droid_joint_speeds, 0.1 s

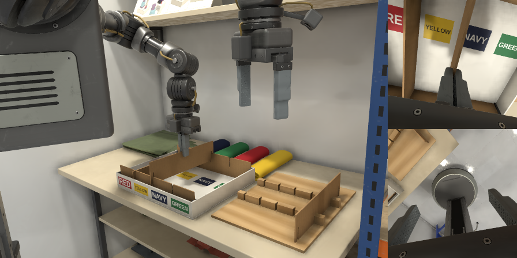R joints 135 1 -126 126 -38 19 -151, 382 -61 1151, 0 0 -100, 0 -100 0, 110. L joints 84 66 -115 113 -63 -12 -17, 377 437 914, -3 -2 -100, 48 -88 0, 2. Torso joints 857. Base. Camera 114 -545 1259, 28 92 -26, 95 -31 -6

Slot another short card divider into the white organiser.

[0.00, 0.00, 0.00, -0.01, 0.00, 0.00, -0.01, 0.00, -0.14, -0.06, -0.02, -0.05, 0.12, -0.13, -0.02, 1.00, 0.000, 0.000, 0.000, 0.00]
